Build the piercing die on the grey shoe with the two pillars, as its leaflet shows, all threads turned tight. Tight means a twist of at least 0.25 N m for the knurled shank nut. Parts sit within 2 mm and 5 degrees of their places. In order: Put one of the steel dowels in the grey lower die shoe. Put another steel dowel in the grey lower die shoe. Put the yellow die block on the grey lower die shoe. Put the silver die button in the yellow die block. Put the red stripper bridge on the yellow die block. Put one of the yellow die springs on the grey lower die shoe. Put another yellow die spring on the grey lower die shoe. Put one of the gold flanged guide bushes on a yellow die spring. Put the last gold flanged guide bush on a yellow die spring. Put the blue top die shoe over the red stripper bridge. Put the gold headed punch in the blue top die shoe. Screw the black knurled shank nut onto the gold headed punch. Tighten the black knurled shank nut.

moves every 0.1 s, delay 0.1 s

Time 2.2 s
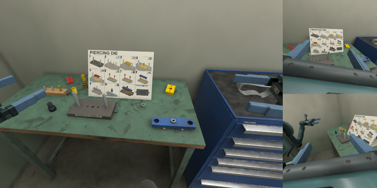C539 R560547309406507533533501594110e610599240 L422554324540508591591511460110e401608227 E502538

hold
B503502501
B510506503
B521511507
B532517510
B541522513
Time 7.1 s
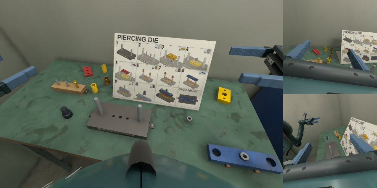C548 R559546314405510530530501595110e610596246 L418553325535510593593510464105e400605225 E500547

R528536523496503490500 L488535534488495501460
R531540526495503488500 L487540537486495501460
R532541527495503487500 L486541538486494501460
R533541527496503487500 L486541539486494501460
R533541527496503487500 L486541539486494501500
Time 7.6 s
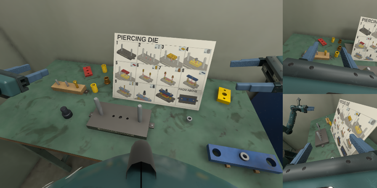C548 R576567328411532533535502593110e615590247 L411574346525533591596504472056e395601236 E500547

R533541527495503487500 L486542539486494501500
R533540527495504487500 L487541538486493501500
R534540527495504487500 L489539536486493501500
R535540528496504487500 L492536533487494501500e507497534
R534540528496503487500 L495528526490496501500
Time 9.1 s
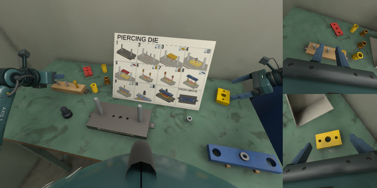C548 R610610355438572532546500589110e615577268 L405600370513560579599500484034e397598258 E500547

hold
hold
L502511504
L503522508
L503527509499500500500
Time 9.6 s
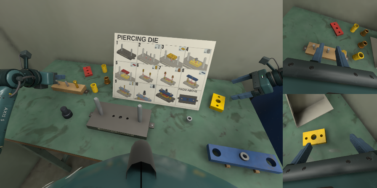C548 R610610355438572532546500589110e615577268 L406604371513560579599500484034e398599259 E500547

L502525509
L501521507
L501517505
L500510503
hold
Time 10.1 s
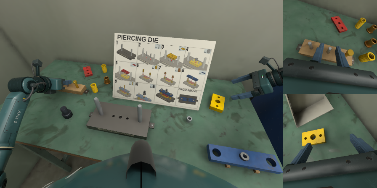C548 R610610355438572532546500589110e615577268 L406614375513561578599500484034e401600259 E500547

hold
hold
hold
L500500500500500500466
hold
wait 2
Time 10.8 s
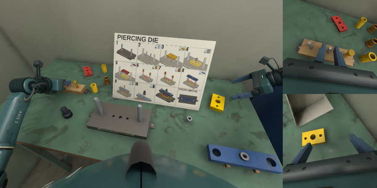C548 R610610355438572532546500589110e615577268 L406614375513561578599500484019e401600259 E500547

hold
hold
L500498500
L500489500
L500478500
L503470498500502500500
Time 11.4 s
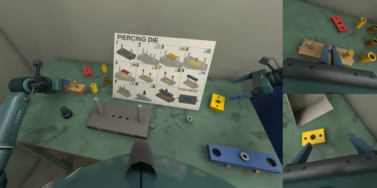C548 R610610355438572532546500589110e615577268 L406611375513561578599500484009e400599260 E500547

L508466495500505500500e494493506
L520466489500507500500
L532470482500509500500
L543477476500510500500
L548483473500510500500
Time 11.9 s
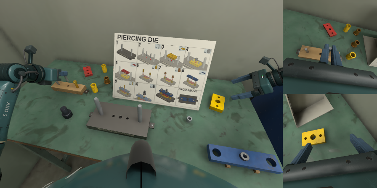C548 R610610355438572532546500589110e615577268 L416595369521561577596500473009e397597261 E500547

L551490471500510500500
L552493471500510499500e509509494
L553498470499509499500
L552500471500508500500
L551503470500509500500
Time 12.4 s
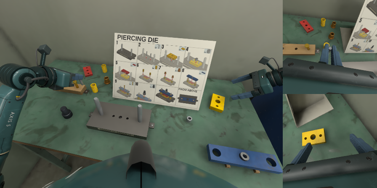C548 R610610355438572532546500589110e615577268 L442591353534561572591500458009e401602257 E500547

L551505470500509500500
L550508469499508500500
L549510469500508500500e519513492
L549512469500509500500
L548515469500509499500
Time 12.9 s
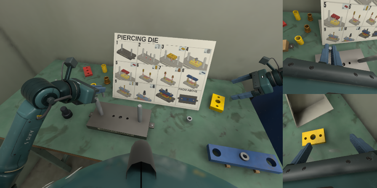C548 R610609355438572532546500589110e615577268 L469594336544561566583500445009e410608253 E500547

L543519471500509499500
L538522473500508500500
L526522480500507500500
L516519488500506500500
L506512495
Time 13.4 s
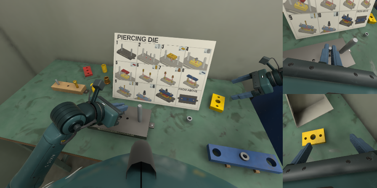C548 R610609355438572532546500589110e615577268 L487604323553561560575500434009e414611244 E500547

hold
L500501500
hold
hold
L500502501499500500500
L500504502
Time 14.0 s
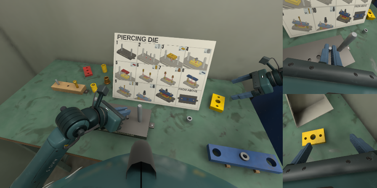C548 R610609355438572532546500589110e615577268 L488606322554561558574500432009e414611244 E500547

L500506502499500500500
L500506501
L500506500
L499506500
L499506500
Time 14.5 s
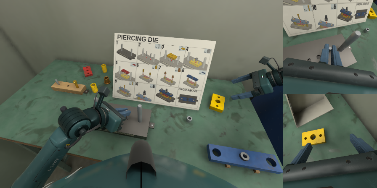C548 R610609355438572532546500589110e615577268 L488609323554562558574499432009e414611243 E500547

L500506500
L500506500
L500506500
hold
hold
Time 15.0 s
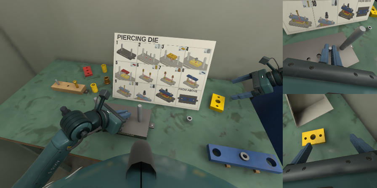C548 R610609355438572532546500589110e615577268 L488612323554561558574499432009e413611241 E500547

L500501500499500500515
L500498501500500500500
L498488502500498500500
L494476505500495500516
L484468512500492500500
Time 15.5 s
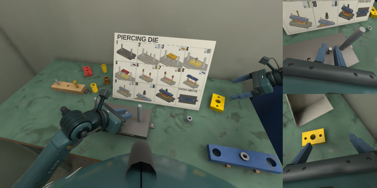C548 R610609355438572532546500589110e615577268 L488610323553561558574499433024e414611242 E500547

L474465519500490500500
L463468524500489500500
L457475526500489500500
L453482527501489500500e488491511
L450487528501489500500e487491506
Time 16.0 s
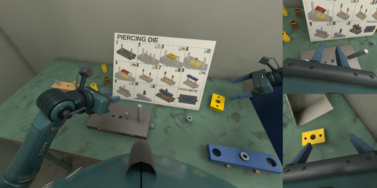C548 R610609355438572532546500589110e615577268 L471594335541561567586499448034e411608254 E500547

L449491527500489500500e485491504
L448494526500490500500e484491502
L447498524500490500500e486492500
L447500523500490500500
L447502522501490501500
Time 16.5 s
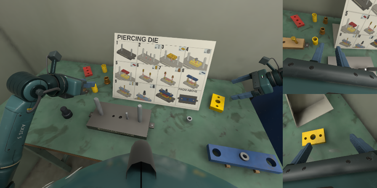C548 R610610355438572532546500589110e615577268 L447591348530561573593499463034e405604255 E500547

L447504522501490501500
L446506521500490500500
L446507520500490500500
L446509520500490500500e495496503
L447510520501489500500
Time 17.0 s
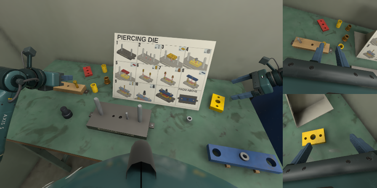C548 R610610355438572532546500589110e615577268 L416594360515561578598499482034e398600255 E500547

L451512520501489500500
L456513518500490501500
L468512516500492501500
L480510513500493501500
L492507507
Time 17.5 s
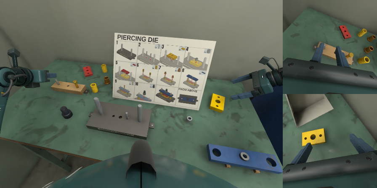C548 R610609355438572532546500589110e615577268 L394600370501561579600500499034e398598259 E500547

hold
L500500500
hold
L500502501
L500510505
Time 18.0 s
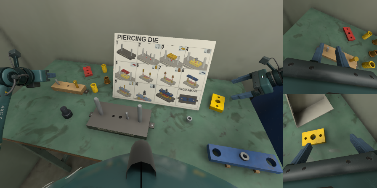C548 R610609355438572532546500589110e615577268 L393601372499561579600500501034e398598260 E500547

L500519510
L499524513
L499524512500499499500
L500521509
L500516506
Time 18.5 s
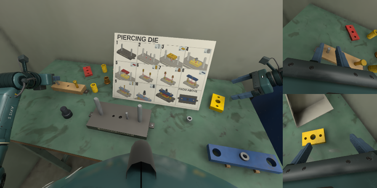C548 R610609355438572532546500589110e615577268 L393611377499561579600499502034e401599262 E500547

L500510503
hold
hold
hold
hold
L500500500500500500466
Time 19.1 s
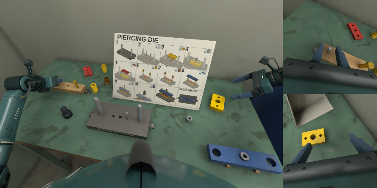C548 R610609355438572532546500589110e615577268 L393614378499561579600499502034e402600262 E500547

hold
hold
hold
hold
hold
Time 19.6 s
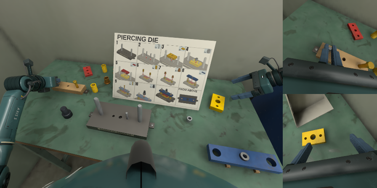C548 R610609355438572532546500589110e615577268 L393614378499561579600499502009e402600262 E500547

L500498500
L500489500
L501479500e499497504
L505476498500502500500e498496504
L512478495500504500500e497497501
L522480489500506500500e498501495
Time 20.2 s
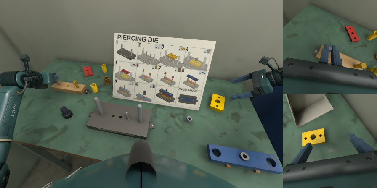C548 R610610355438572532546500589110e615577268 L394607377500561579600499500009e401598263 E500547

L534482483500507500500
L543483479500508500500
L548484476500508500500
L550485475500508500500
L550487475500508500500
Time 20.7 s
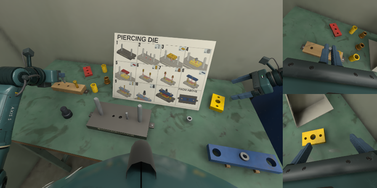C548 R610610355438572532546500589110e615577268 L414597367510561579599500487009e401601258 E500547

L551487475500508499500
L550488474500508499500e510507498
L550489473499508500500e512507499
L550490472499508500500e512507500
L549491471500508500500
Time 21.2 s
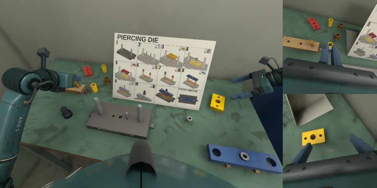C548 R610610355438572532546500589110e615577268 L440591353521561577596500474009e406605257 E500547

L548494470500508500500
L548498468500509500500
L546503468500510500500
L540512469500510500500
L533520472500510499500
